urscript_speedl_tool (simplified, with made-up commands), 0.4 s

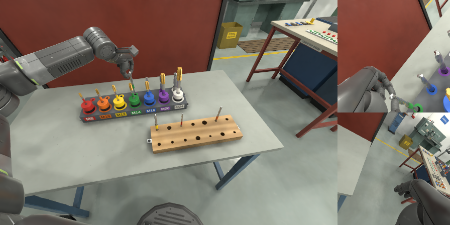R 556 176 138, 0 100 0, 18 0 98, 96, tips 15 -12 123, 21 106 124, 4 106 125, -13 107 122, -28 104 102. L -185 371 560, 1 100 5, -18 5 -98, 1, tips 18 -34 106, 19 -56 108, 7 -45 62, -10 -42 56, -22 -42 51. Base. Head 11 46. Camera 529, -1 75 66, 100 1 0

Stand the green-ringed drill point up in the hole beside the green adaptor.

right: speedl(in_tool([0.000, 0.000, 0.000, 0.00, 0.00, 0.00]), a=5)
right: rq_move(0)
right: set_thumb([0.000, 0.000, 0.000])
right: set_index([0.000, 0.000, 0.000])
right: set_middle([0.000, 0.000, 0.000])
right: set_ring([0.000, 0.000, 0.000])
right: set_little([0.000, 0.000, 0.000])
left: speedl(in_tool([0.001, -0.002, 0.031, 0.00, 0.00, 0.00]), a=5)
left: rq_move(254)
left: set_thumb([0.000, 0.000, 0.000])
left: set_index([0.000, 0.000, 0.000])
left: set_middle([0.000, 0.000, 0.000])
left: set_ring([0.000, 0.000, 0.000])
left: set_little([0.000, 0.000, 0.000])
set_base([0.000, 0.000, 0.000])
set_head([0.00, 0.00])
